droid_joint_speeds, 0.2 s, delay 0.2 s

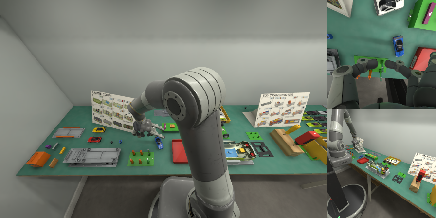R joints -38 23 6 114 -20 53 115, 417 317 134, 1 -5 -100, 16 -99 5, 16, tips 0 -21 158, 30 125 157, 0 18 160, -30 122 160. Torso joints 740. Base. Camera 21 163 812, 70 5 -71, 8 -100 0

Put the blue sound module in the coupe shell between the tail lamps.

[-0.35, 0.48, 0.02, -0.74, -0.15, 0.30, 0.11, 0.89, 0.000, 0.000, 0.000, 0.000, 0.000, 0.000, 0.000, 0.000, 0.000, 0.000, -0.005, 0.005, 0.000, 0.000, 0.000, 0.00]
